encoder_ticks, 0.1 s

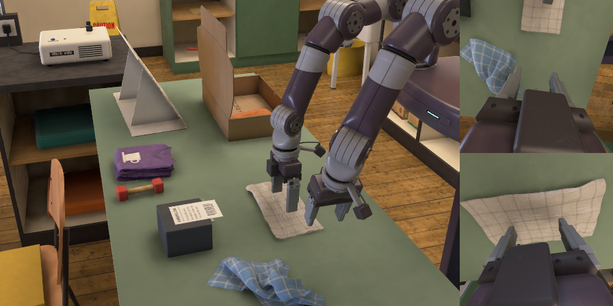R joints -21 58 27 66 -1 29 18, 486 -27 33, -1 -1 -100, 6 -100 1, 88. L joints 16 46 18 85 33 42 -133, 488 225 141, 0 -37 -93, -100 0 0, 59. Torso joints 812. Base. Camera 924 1137 815, -22 -86 -47, -97 25 -1
1809,2706,2358,2803,2040,2377,2253,88,2226,2573,2251,3016,2421,2524,540,59,812,0,0,2048

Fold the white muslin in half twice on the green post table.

1809,2731,2359,2787,2039,2364,2254,88,2226,2573,2251,3016,2421,2524,540,59,812,0,0,2048
